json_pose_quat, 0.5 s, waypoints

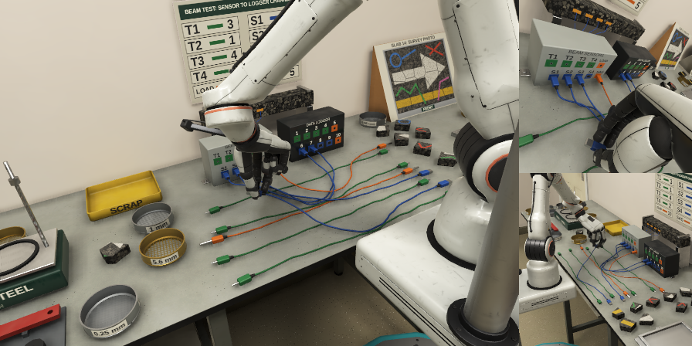R 457 266 79, 2 3 -100, 61 -79 -1, 9, tips 20 51 177, 34 80 178, 10 82 177, -14 60 80, -31 59 73. Base. Camera -234 552 539, 80 -34 -49, -44 -90 -9
{"arm": {"position": [0.457, 0.266, 0.079], "rotation": [0.010, -0.946, -0.324, -0.015], "gripper": 0.009, "thumb": [0.020, 0.051, 0.177], "index": [0.034, 0.080, 0.178], "middle": [0.010, 0.082, 0.177], "ring": [-0.014, 0.060, 0.080], "little": [-0.031, 0.059, 0.073]}, "base": [0.000, 0.000, 0.000]}

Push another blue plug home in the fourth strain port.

{"arm": {"position": [0.558, 0.192, 0.074], "rotation": [0.001, -0.999, -0.044, -0.019], "gripper": 0.000, "thumb": [0.024, 0.081, 0.165], "index": [0.031, 0.066, 0.173], "middle": [0.008, 0.069, 0.171], "ring": [-0.014, 0.061, 0.080], "little": [-0.030, 0.059, 0.073]}}
